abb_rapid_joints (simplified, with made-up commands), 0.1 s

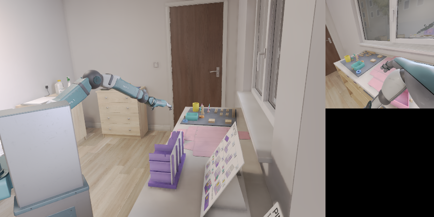R joints 75 51 71 1 59, 300 -768 228, 63 -36 -69, -48 -88 2, 96, tips 15 -16 121, 21 110 122, 4 110 123. Torso joints 649. Base. Camera -1027 2 669, 83 -49 -28, -52 -85 -5
MoveAbsJ [75.3,51.4,70.5,0.6,58.8], v10, fine, tool0;
g_MoveTo 96.0;
Set_thumb [15.1,-16.5,121.1];
Set_index [21.1,109.7,122.1];
Set_middle [4.0,110.2,122.8];
Set_torso [648.6];
Set_base [0.0,0.0,0.0];

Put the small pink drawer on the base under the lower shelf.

MoveAbsJ [76.0,52.3,70.5,-0.2,58.7], v40, fine, tool0;
Set_thumb [15.2,-16.6,121.1];
Set_index [21.1,109.7,122.2];
Set_middle [3.9,110.1,122.8];
